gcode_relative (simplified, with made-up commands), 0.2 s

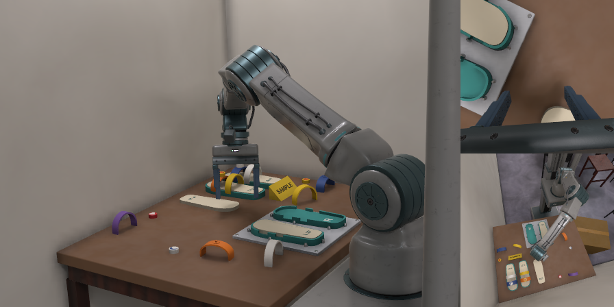R 582 -304 61, -12 20 -97, 86 51 0, 82. Base. Camera -406 1165 665, 54 -79 -27, -83 -55 -5

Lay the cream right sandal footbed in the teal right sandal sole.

G91 G1 X9.8 Y-5.6 Z-0.7 A-1.8 B-1.1 C7.9 S82.0
